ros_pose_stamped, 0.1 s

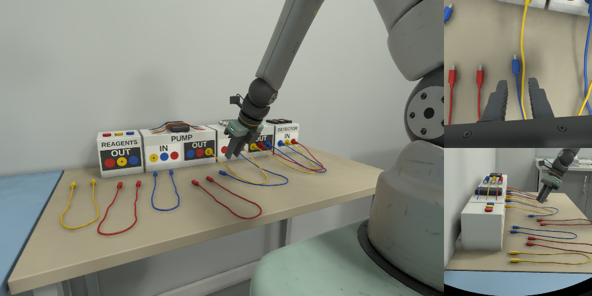R 580 -25 864, 48 13 -87, 27 -96 0, 26. Camera -57 323 1072, 87 -42 -25, -44 -90 1
pose: {position: {x: 0.5803, y: -0.0248, z: 0.8641}, orientation: {x: -0.958, y: -0.132, z: -0.253, w: 0.035}}
gripper: {position: 0.0260}

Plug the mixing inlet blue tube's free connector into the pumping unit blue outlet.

pose: {position: {x: 0.5756, y: -0.0219, z: 0.8612}, orientation: {x: -0.957, y: -0.139, z: -0.253, w: 0.037}}
